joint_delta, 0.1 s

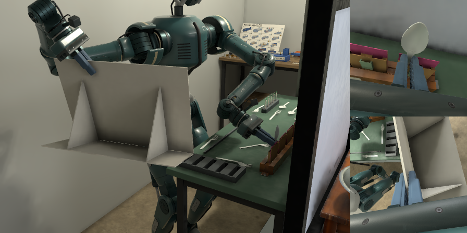R joints 118 107 -76 87 -64 115 -30, 259 -557 392, 37 46 -81, 47 -84 -26, 3. L joints 73 -2 -112 80 15 -91 116, 553 -27 92, 87 23 -44, 25 -97 -1, 6. Torso joints 408. Base. Camera 1196 -1065 623, -70 62 -34, 67 74 -1

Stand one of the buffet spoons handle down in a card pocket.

R501501500499503499499497 L501502500502500500500494 B500500500
